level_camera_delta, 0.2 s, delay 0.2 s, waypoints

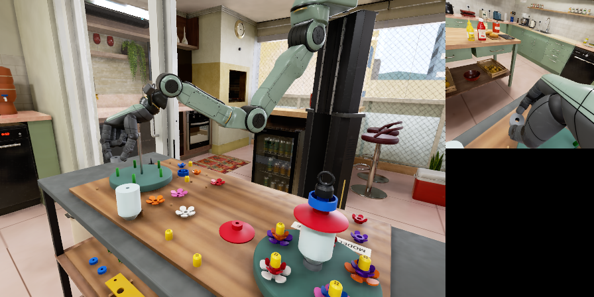R -306 197 623, -6 91 -40, -99 0 15, 13, tips 20 34 149, 21 78 150, 8 53 82, -13 49 74. Base. Camera 345, 1 26 96, 100 -3 0

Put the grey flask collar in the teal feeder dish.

R513442567499505499487t501509498i501491498m500500495r500501495 B500500500
